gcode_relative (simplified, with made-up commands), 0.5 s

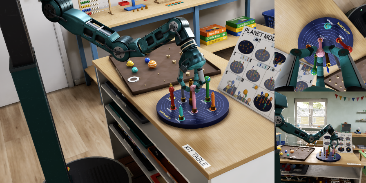R 490 -439 132, 0 1 -100, -26 97 1, 22, tips 0 -19 152, 17 10 152, -17 10 152. Base. Camera -9 -1518 755, 22 86 -46, 94 -31 -12

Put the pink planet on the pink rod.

G91 G1 X0.0 Y0.0 Z0.0 A0.0 B0.0 C0.0 S27.5
M100 (thumb) 0.0 -10.4 2.3
M100 (index) 13.4 7.7 4.3
M100 (middle) -13.4 7.7 4.2
